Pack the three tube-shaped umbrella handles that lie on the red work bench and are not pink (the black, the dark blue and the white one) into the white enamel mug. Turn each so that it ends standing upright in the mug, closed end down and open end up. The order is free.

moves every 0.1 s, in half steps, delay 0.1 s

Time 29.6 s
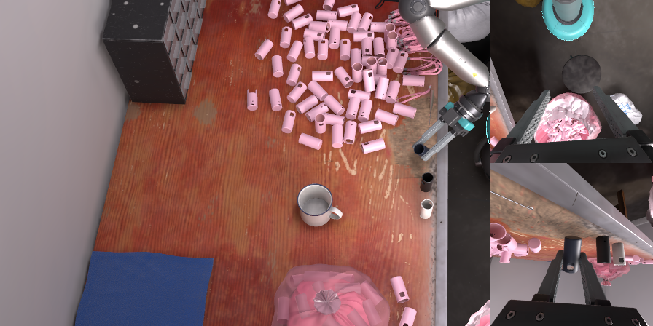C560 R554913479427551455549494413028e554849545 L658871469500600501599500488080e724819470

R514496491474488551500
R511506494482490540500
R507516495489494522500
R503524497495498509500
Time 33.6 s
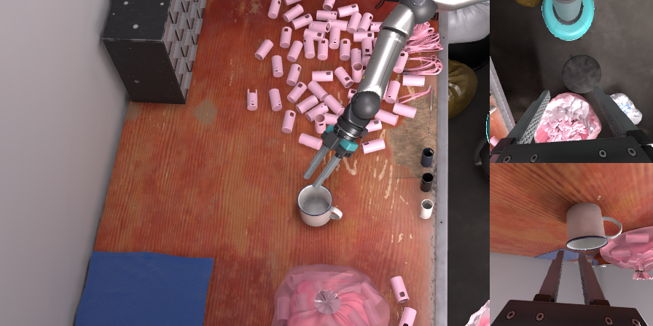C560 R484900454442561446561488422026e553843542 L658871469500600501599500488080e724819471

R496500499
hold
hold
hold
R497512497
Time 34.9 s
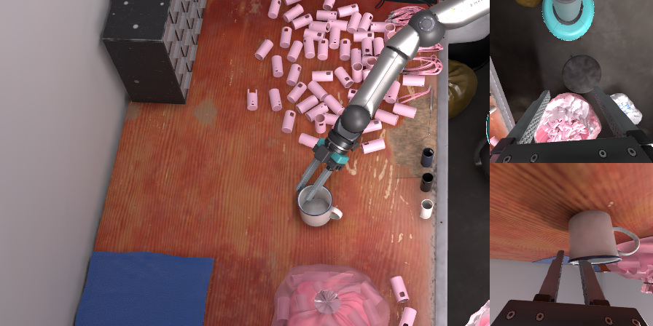C560 R479910451443561445561488422026e557849530 L658871469500600501599500488080e724819470

R500500500500500500480
hold
R500502500
hold
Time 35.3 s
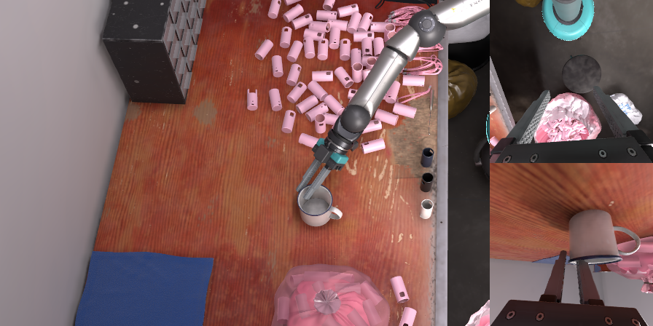C560 R479910451442561445561488422013e557849529 L658871469500600501599500488080e724819470

hold
hold
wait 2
R503496500
R507490501
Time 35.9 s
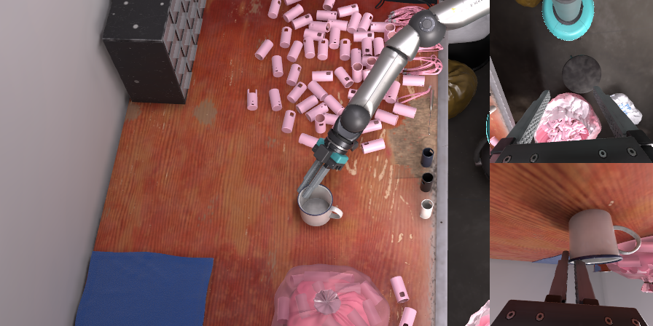C560 R479910451443561445561487422009e557849529 L658871469500600501599500488080e724819470

R525486508
R546486514
R568490519
R582494521
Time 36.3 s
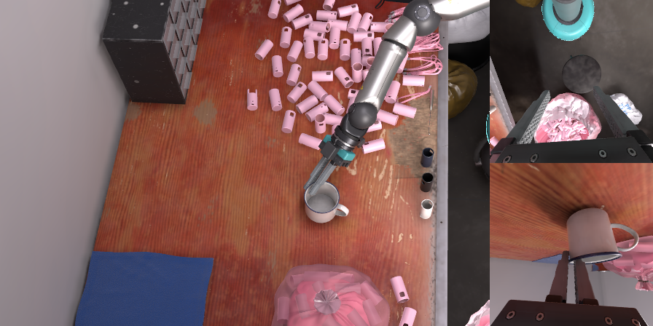C560 R485908453442561446561488422009e554845537 L658871469500600501599500488080e724819470

R588496524
R588498524
R588500524
R588502524
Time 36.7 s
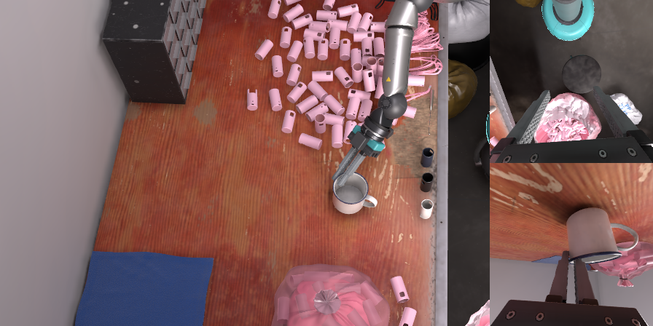C560 R503906458442561446561489422009e552840550 L658871469500600501599500488080e724819470

R582504521
R576506519
R556514514
R532518509
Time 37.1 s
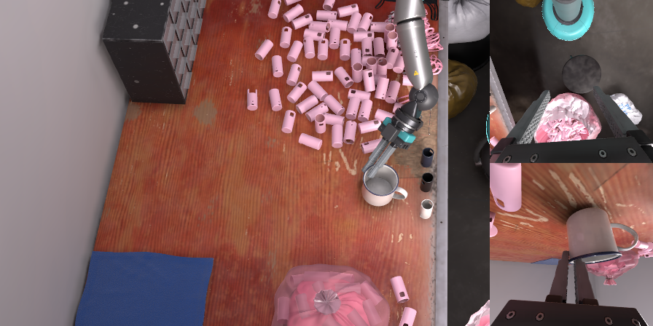C560 R522907463442561446561488422009e552837554 L658871469500600501599500488080e724819470

R515516505
R506514502
R502512501
hold
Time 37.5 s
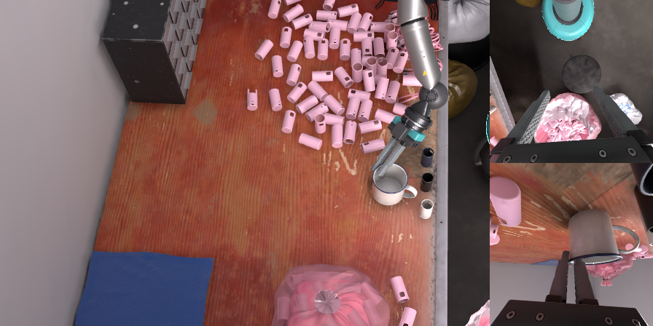C560 R526909464442560445561488422009e552838554 L658871469500600501599500488080e724819470

hold
R500500500500500500500
hold
hold
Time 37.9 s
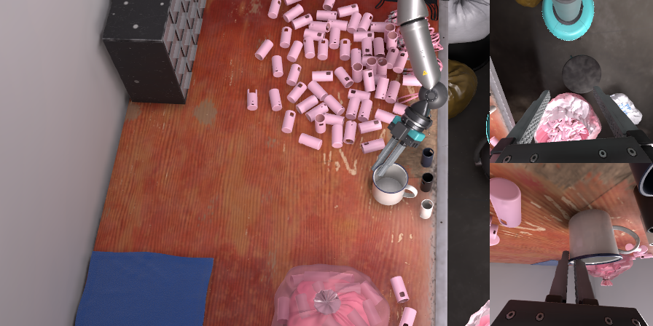C560 R526909464442560445561487422009e552837554 L658871469500600501599500488080e724819470

hold
R498502499500500500511
hold
hold
hold
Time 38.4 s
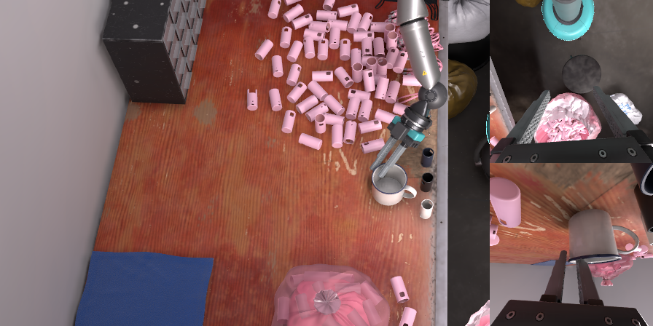C560 R526909464442560445561487422020e552837554 L658871469500600501599500488080e724819470

R502498501
R503496503503500500500
R506486505
R512468508501498498500
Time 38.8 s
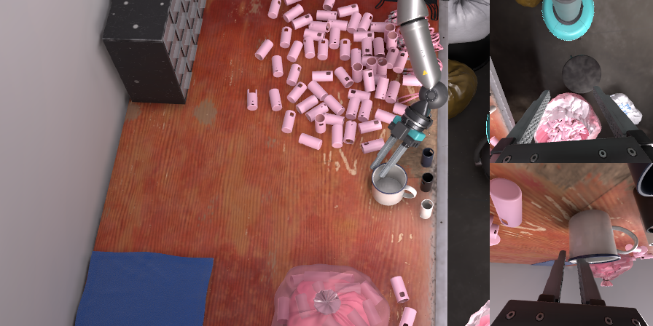C560 R526908465442561446561488422020e552837554 L658871469500600501599500488080e724819470

R516458512505496497524
R524464515512488495500
R532480515522478493500
R541498517532470488500
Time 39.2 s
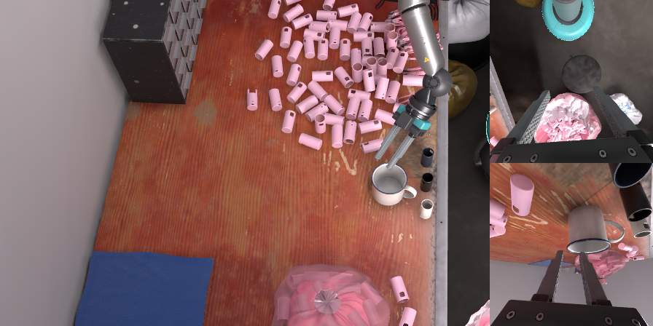C560 R531901468448566446566492425034e552832559 L658871469500600501599500488080e724819470

R545508518537464485500
R545510518539462486500
R547512519539462486500
R550514519540462484500
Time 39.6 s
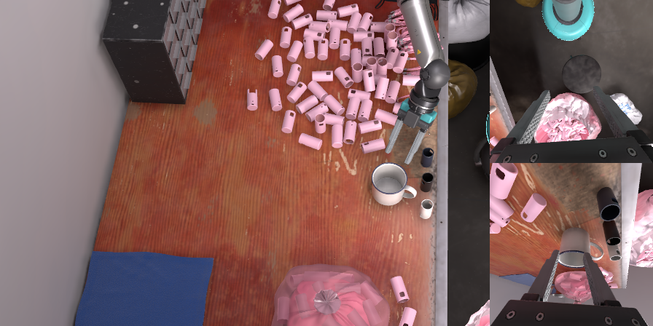C560 R541902472469584456583502445044e552829562 L658871469500600501599500488080e724819470

R550514519540462484500
R550514519542460486500
R548512521542460486500
R545510521539464486500
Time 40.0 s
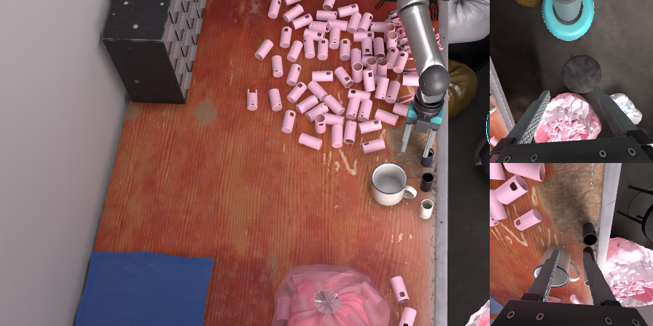C560 R551905476489597478596505473044e552833556 L658871469500600501599500488080e724819470

R538510517532468488500
R528506511523478491500
R516504506515488495500
R506502502
